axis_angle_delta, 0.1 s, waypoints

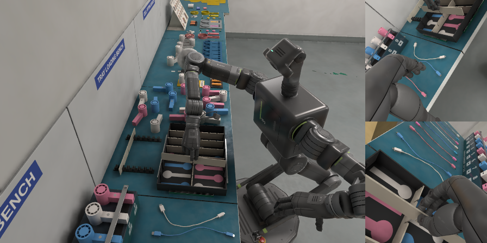R 450 -4 885, 5 6 -100, 36 93 7, 0, tips 15 41 124, 23 54 125, 6 53 125, -10 42 56, -22 41 51. L 276 440 1030, 0 0 -100, -62 78 0, 96, tips 15 12 123, 21 -106 124, 4 -106 125, -13 -107 122, -28 -104 102. Base. Camera 726 725 1736, -23 -74 -64, -96 29 0

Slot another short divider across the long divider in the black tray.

right position: 0.0 0.1 -0.5; rotation: -0.48 0.57 0.67 1.5; thumb: 0.1 1.3 -0.5; index: -0.1 -0.6 -0.2; middle: -0.1 -0.7 -0.4; ring: 0.0 0.0 0.0; little: 0.1 -0.1 0.1
left position: 0.1 0.0 0.0; rotation: 0.61 0.24 0.75 0.3
base: 0.0 0.0 0.0
